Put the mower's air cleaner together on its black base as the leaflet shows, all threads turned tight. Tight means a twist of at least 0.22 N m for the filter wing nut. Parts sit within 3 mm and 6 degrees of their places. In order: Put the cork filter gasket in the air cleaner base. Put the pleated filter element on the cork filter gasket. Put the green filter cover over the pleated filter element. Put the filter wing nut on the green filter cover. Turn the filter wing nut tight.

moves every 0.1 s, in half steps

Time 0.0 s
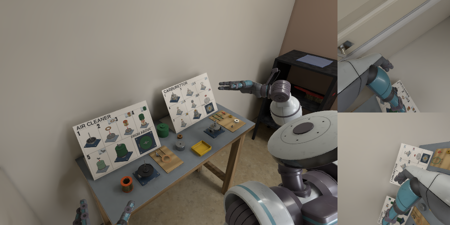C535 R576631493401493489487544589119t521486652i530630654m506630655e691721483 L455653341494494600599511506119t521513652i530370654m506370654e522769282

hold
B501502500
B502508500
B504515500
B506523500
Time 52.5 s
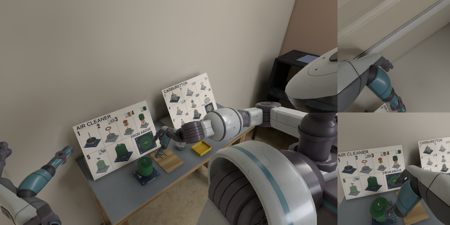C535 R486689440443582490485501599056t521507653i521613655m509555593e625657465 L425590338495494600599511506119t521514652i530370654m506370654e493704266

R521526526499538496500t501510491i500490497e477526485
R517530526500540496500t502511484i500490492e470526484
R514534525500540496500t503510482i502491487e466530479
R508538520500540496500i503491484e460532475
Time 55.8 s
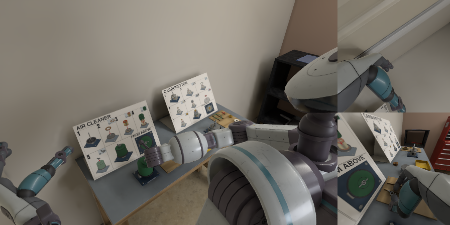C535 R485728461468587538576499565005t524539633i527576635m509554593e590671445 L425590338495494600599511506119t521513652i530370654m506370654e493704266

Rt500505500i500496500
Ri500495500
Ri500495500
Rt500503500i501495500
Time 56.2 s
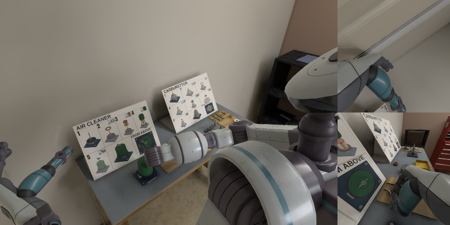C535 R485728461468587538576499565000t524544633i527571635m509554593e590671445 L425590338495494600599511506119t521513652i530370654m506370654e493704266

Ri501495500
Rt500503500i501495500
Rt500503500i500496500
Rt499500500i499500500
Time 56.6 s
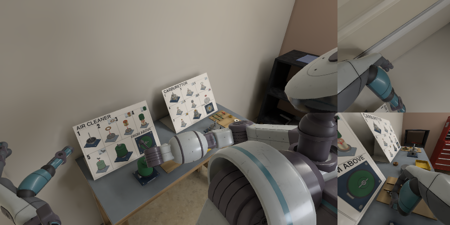C535 R485728461468587538576499565000t524546633i528567636m509554593e590671445 L425590338495494600599511506119t521513652i530370654m506370654e493704266

Rt500501499i500499499m500500499
Rt501502498i501497498m500499496
hold
Rt501503499m500500496
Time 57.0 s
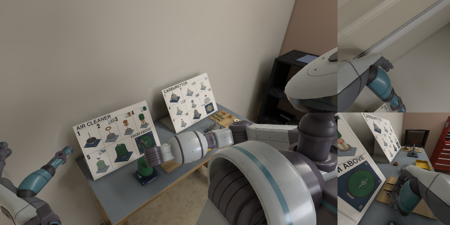C535 R485728461468587538576499565000t524547632i528566635m509553590e590671445 L425590338495494600599511506119t521513652i530370654m506370654e493704266

Ri500497499m500500496
Rm500500496
Rt500503499m500500496
R500494500m500500496
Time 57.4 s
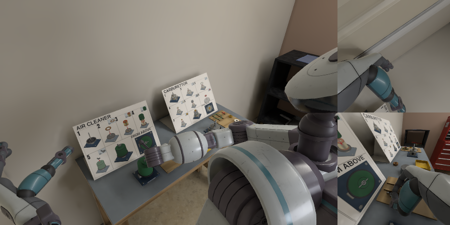C535 R485728461468587538576499565000t524547633i528566635m509554585e590671445 L425590338495494600599511506119t521513652i530370654m506370654e493704266

R497482499i501496498m500500496
R497472499500494500500t501504499m500500496
R497470497500482500500
R499472498500472500500m500501498e530474533
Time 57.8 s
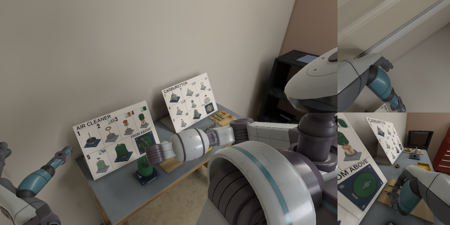C535 R484724460466587537573499569000t524547633i528566635m509554581e592669447 L425590338495494600599511506119t521513652i530370654m506370654e493704266

R497474499500464500500e537468539
R497474499500462500500m500502498e541468540
R497478497498460501500e545470538
R497478497498460501500e547468537
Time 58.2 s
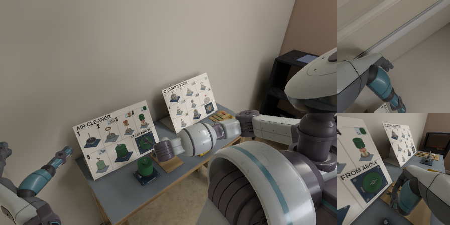C535 R483718459457587525550500587000t524547633i528566635m509556578e599663455 L425590338495494600599511506119t521513652i530370654m506370654e493704266

R495476498500458500500e546466536
R494478496500458500500e547468531
R495478498498458501500e547468531
R494480496498460501500e546466529
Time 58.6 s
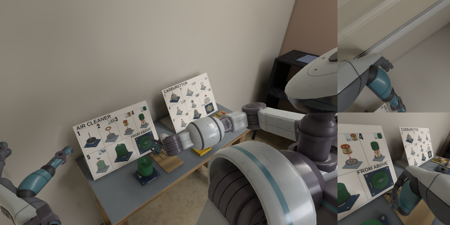C535 R482714458452587512523499597000t524547633i528566635m509556578e608656461 L425590338495494600599511506119t521513652i530370654m506370654e493704266

R494480496498460501500e543468528
R492478497501458502500e542466524
R492478497498458501500e541466523
R491478495498458501500e538466521
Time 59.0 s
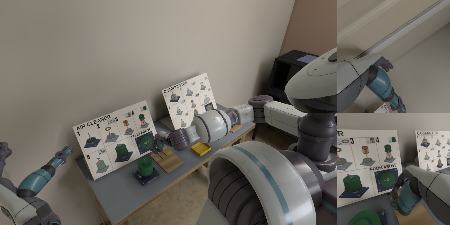C535 R480710457451587498495500600000t524547633i528566635m509556578e616650466 L425590338495494600599511506119t521513652i530370654m506370654e493704266

R491480495498460501500e536466520
R491482493499460503500e533468517
R490478495499460503500e530464516
R489480494498458501500e525462514
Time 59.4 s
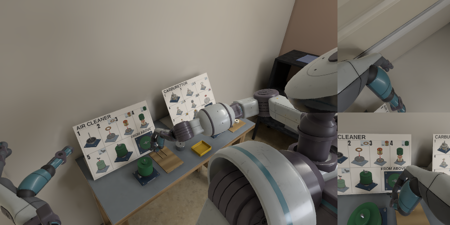C535 R478706454453587484467500594000t524547633i528566635m509556578e622642470 L425590338495494600599511506119t521513652i530370654m506370654e493704266

R488482496500458500500e518460514
R487480494498458501500e513456512
R488482492498460501500e507454512
R488480492498460501500e500448511
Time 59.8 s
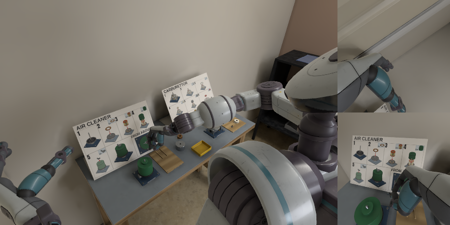C535 R476702452460587471441500581000t524547633i528566635m509556578e624634473 L425590338495494600599511506119t521514652i530370654m506370654e493704266

R488484492498458501500e493444509
R486482492498458501500e484434508
R486484491500460500500e474426506
R485486489500460500500
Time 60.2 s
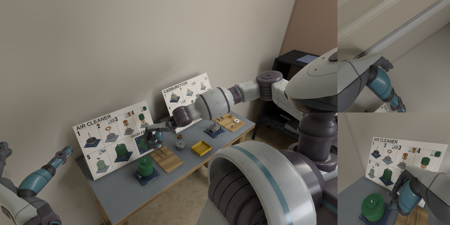C535 R474699449470587461421500561000t524547633i528566635m509556578e622621474 L425590338495494600599511506119t521513652i530370654m506370654e493704266

R485484489498462501500
R486486491498464501500
R485488489500464500500e474492495
R487488488500464500500e492556497
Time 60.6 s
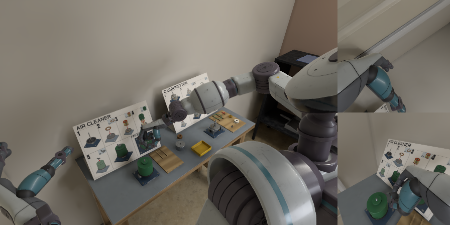C535 R472697447481587455408500538000t524547633i528566635m509556578e615610474 L425590338495494600599511506119t521513652i530370654m506370654e493704266

R490492485499462498500e495588493
R489492483498460501500e487582490
R488492479500462500500
R489500477500466500500
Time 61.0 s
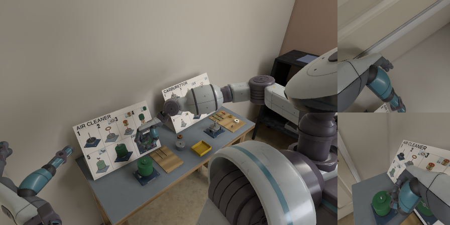C535 R470695443494587451401501513000t524547633i528566635m509556578e612626472 L425590338495494600599511506119t521513652i530370654m506370654e493704266

R492500480500476500500
R495502483498486501500
R498502490500492500500
R500502494
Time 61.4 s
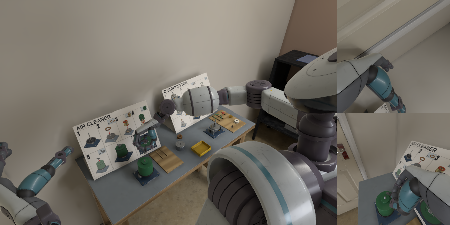C535 R469695440499587450400500503000t524547633i528566635m509556578e609630470 L425590338495494600599511506119t521513652i530370654m506370654e493704266

hold
hold
R499502498
hold
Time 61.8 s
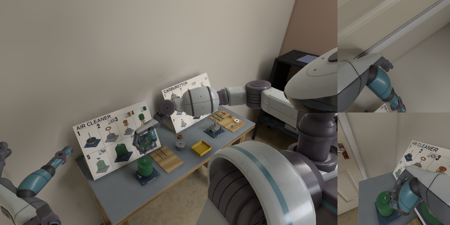C535 R469696439499587450400500503000t524547633i528566635m509556578e608631470 L425590338495494600599511506119t521513652i530370654m506370654e493704266

hold
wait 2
R501500497
R502500493
R501500491
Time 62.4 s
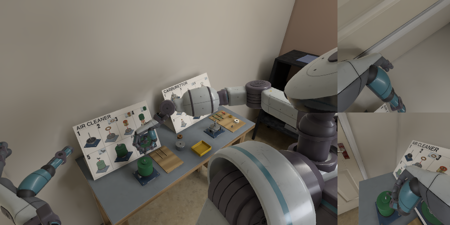C535 R470696439499587450400500503000t524547633i528566635m509556578e608631470 L425590338495494600599511506119t521513652i530370654m506370654e493704266

R500502489
R500502489
R502504488
R503504490
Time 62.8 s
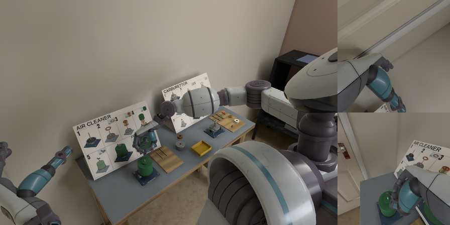C535 R470696436499587450400500503000t524547633i528566635m509556578e608631470 L425590338495494600599511506119t521513652i530370654m506370654e493704266

R503504490
R503504490
R503504490
R501506491
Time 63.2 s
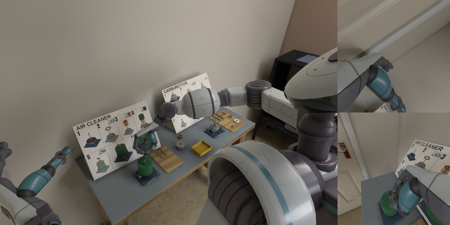C535 R470697435499587450400500503000t524547633i528566635m509556578e609631470 L425590338495494600599511506119t521513652i530370654m506370654e493704266

R500508494
R499510496
R499508498e497500499
R497508499e497500497
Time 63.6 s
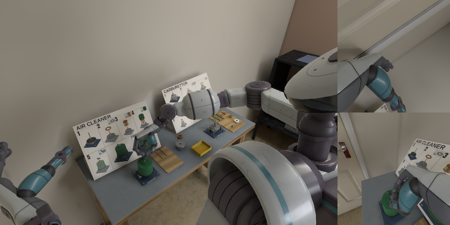C535 R470699433499587450400500503000t524547633i528566635m509556578e608632470 L425590338495494600599511506119t521513652i530370654m506370654e493704266

R497506499e497500497
R497510499e497506497
R499508498e497506499
R500508500e498506501
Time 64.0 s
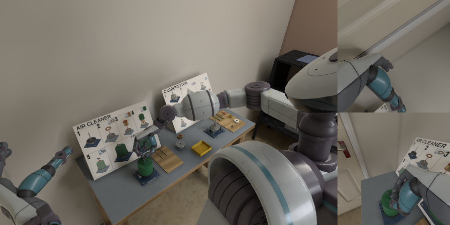C535 R470701433499587450400500503000t524547633i528566635m509556578e608632469 L425590338495494600599511506119t521513652i530370654m506370654e493704266

R500508500e500504500
R500510500e499506498
R499498498
hold
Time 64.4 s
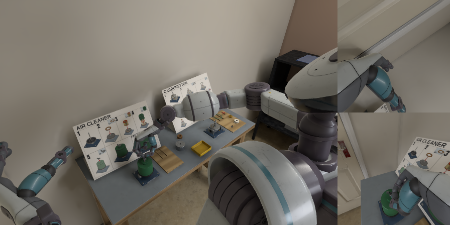C535 R470701433499587450400500503000t524547633i528566635m509556578e608633469 L425590338495494600599511506119t521513652i530370654m506370654e493704266

hold
hold
hold
hold
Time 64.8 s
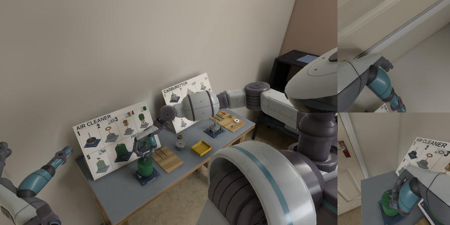C535 R470701433499587450400500503000t524547633i528566635m509556578e608633469 L425590338495494600599511506119t521513652i530370654m506370654e493704266

hold
R500504500
R500508500
R500510500
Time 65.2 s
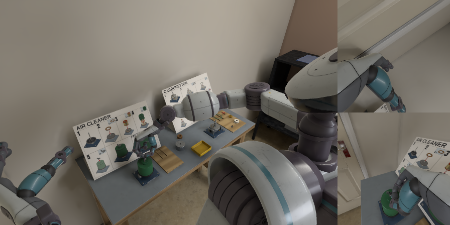C535 R470701433499587450400500503000t524547633i528566635m509556578e608633469 L425590338495494600599511506119t521514652i530370654m506370654e493704266

R500498500
hold
hold
hold
hold
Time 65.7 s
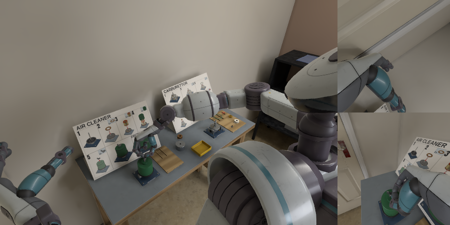C535 R470701433499587450400500503000t524547633i528566635m509556578e608633469 L425590338495494600599511506119t521514652i530370654m506370654e493704266

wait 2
R500496500
R500494500
R501494502
R501500504
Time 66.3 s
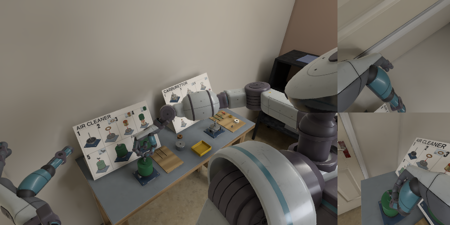C535 R470700433499587450400500503000t524547633i528566635m509556578e608632469 L425590338495494600599511506119t521513652i530370654m506370654e493704266

R501504504
R501508502
R500508500
R499508498
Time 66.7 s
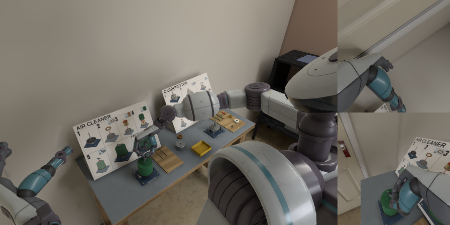C535 R470701434499587450400500503000t524547633i528566635m509556578e608633469 L425590338495494600599511506119t521513652i530370654m506370654e493704266

R499508498
R500500500
hold
hold
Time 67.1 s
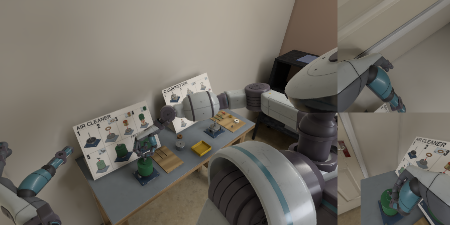C535 R470701434499587450400500503000t524547633i528566635m509556578e608634469 L425590338495494600599511506119t521513652i530370654m506370654e493704266

hold
hold
hold
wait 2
R500504500
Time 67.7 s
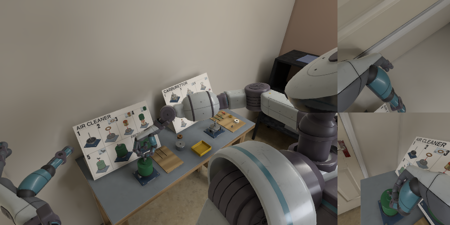C535 R470702434499587450400500503000t524547633i528566635m509556578e608634469 L425590338495494600599511506119t521514652i530370654m506370654e493704266

R500506500
R500506500
R500500500
R499498498
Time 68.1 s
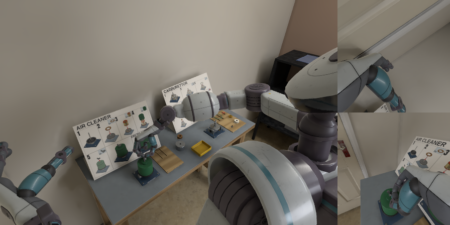C535 R470702434499587450400500503000t524547633i528566635m509556578e608634469 L425590338495494600599511506119t521513652i530370654m506370654e493704266

hold
hold
hold
hold
R499498498507500502500
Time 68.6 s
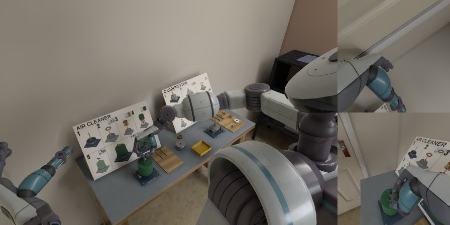C535 R470702434499587450400500503000t524547633i528566635m509556578e608634469 L425590338495494600599511506119t521514652i530370654m506370654e493704266

R501498497516500502500
R502496495526500505500
R502494493533500508500
R503492490538500509500
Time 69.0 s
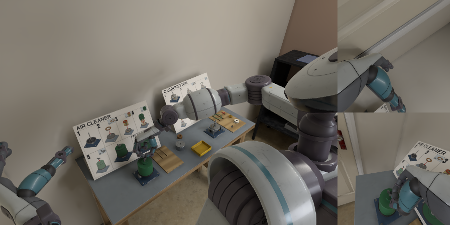C535 R470701434495595468400495503000t524547633i528566635m509556578e608625471 L425590338495494600599511506119t521513652i530370654m506370654e493704266

R503494490540500508500e482410503
R501496491537500507500
R500496494530498505500
R501498497520500503500
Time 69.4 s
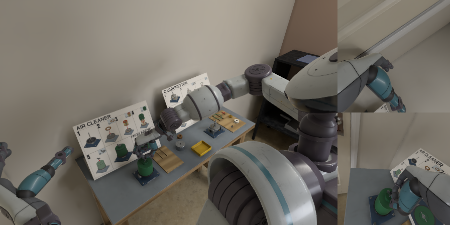C535 R470701433490599491400490500000t524547633i528566635m509556578e605612471 L425590338495494600599511506119t521513652i530370654m506370654e494704266

R500498500513500501500
R500498500507500502500
hold
R500500500
hold
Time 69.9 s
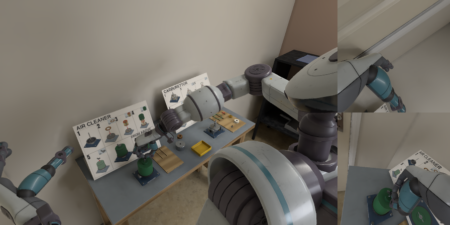C535 R470700433490599495401490500000t524547633i528566635m509556578e605612471 L425590338495494600599511506119t521513652i530370654m506370654e493704266

hold
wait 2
R500502500
hold
R500502500
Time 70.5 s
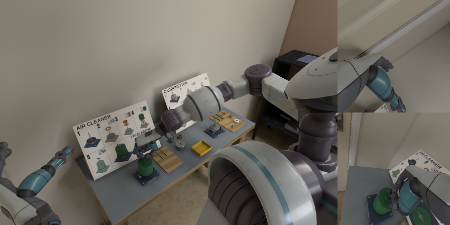C535 R470700433490599495401490500000t524547633i528566635m509556578e605612471 L425590338495494600599511506119t521513652i530370654m506370654e493704266

R500504500
hold
R500500500
hold
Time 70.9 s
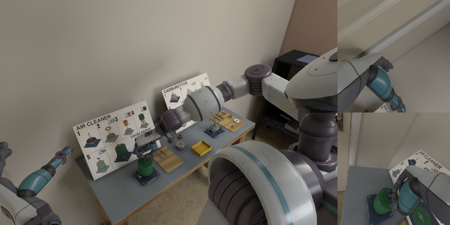C535 R470700433490599495401490500000t524547633i528566635m509556578e605612471 L425590338495494600599511506119t521513652i530370654m506370654e493704266

hold
hold
hold
hold
R500500500
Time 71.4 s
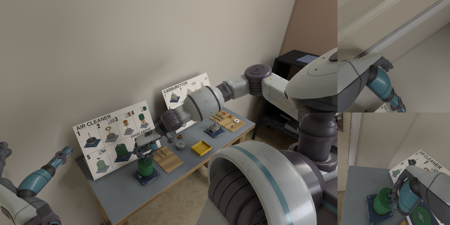C535 R470700433490599495401490500000t524547633i528566635m509556578e605612471 L425590338495494600599511506119t521513652i530370654m506370654e493704266

R500498500
R500496500
hold
R498498501
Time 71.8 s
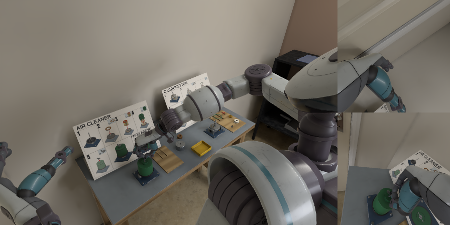C535 R470700433490599495401490500000t524547633i528566635m509556578e605612471 L425590338495494600599511506119t521514652i530370654m506370654e493704266

R498502501
hold
R499504498
hold
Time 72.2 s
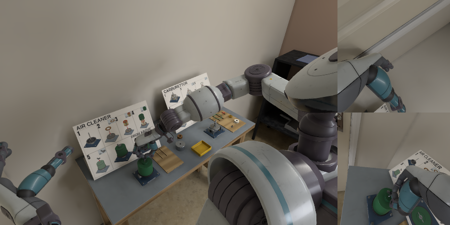C535 R470700433490599495401490500000t524547633i528566635m509556578e605612471 L425590338495494600599511506119t521514652i530370654m506370654e493704266

R500504500
hold
R500504500
R500500500
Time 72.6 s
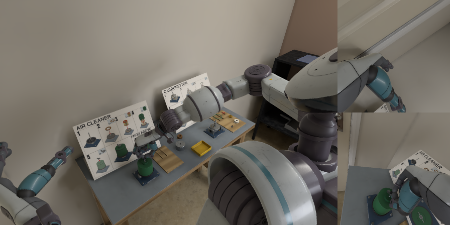C535 R469701433490599495401489500000t524547633i528566635m509556578e605612471 L425590338495494600599511506119t521513652i530370654m506370654e493704266

Rt502503498
hold
hold
hold
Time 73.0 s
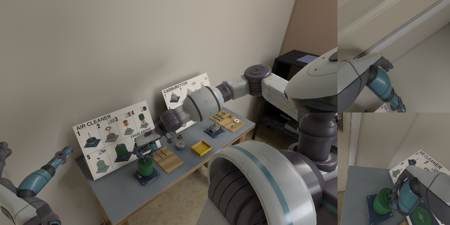C535 R469701433490599495401490500000t525547633i528565635m509556578e605612471 L425590338495494600599511506119t521514652i530370654m506370654e493704266

hold
hold
R500498500504500500500
R501496497509500501500
R501496497512500502500
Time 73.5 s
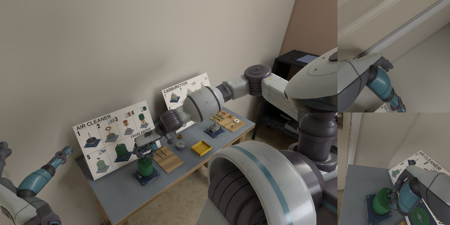C535 R470700433489599498401489500000t525547633i528565635m509556578e605612471 L425590338495494600599511506119t521513652i530370654m506370654e493704266

R502496499512500502500
R501500502509500501500
hold
R500504500
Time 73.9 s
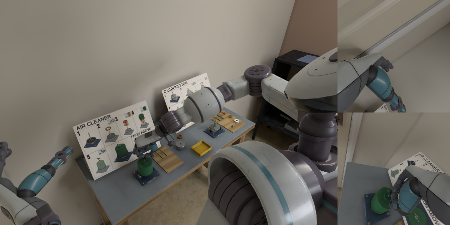C535 R470700434488599504401488499000t525547633i528565635m509556578e604613471 L425590338495494600599511506119t521513652i530370654m506370654e493704266

hold
hold
R500504500
hold
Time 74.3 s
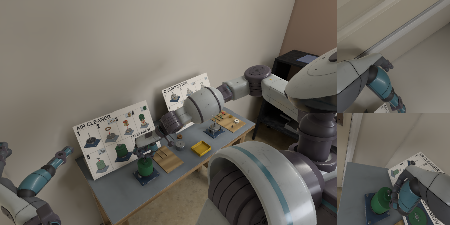C535 R470700434488599504401488499000t525547633i528565635m509556578e605613471 L425590338495494600599511506119t521513652i530370654m506370654e493704266

R500500500
hold
hold
hold
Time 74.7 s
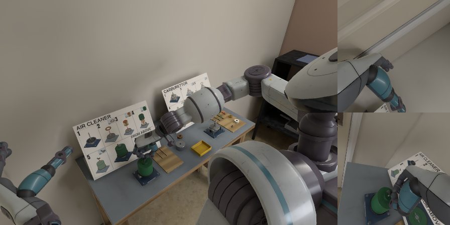C535 R470700434488599504401488499000t525547633i528565635m509556578e605613471 L425590338495494600599511506119t521513652i530370654m506370654e493704266

hold
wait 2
R500500500
R500498500
R499496498
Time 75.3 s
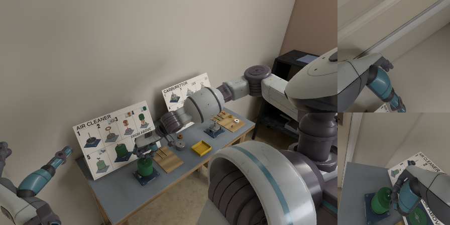C535 R470700434488599504401489499000t525547633i528565635m509556578e605613471 L425590338495494600599511506119t521513652i530370654m506370654e493704266

hold
R500500496
R501502497
hold
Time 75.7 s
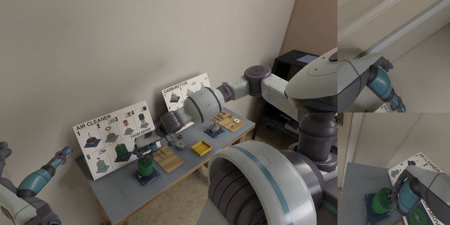C535 R470700433488599504401489499000t525547633i528565635m509556578e604613471 L425590338495494600599511506119t521513652i530370654m506370654e493704266

R501502502
R500504500
R500504500
R500504500
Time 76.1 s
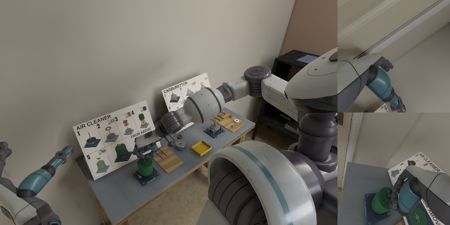C535 R470700433488599504401488499000t525547633i528565635m509556578e605613471 L425590338495494600599511506119t521514652i530370654m506370654e493704266

R500500500
hold
hold
hold
